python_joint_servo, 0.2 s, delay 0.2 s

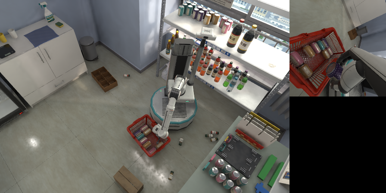R joints 18 58 84 -43 81 91, 510 -202 372, -21 38 -90, -63 -76 -17, 59, tips 22 25 176, 34 104 178, 9 106 178, -14 60 80, -31 60 72. Torso joints 201. Base. Camera 1425 -346 2333, -59 -2 -81, -4 100 1
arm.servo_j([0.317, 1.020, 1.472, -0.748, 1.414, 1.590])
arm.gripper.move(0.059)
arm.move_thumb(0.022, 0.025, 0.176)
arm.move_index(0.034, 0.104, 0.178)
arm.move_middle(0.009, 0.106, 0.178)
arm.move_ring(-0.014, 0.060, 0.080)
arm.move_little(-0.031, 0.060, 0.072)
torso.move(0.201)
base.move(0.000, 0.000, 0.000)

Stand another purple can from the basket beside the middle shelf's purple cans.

arm.servo_j([0.249, 0.919, 1.447, -0.635, 1.539, 1.321])
arm.gripper.move(0.045)
arm.move_thumb(0.023, 0.055, 0.170)
arm.move_index(0.032, 0.089, 0.175)
arm.move_middle(0.009, 0.090, 0.173)
base.move(0.000, 0.000, 0.001)
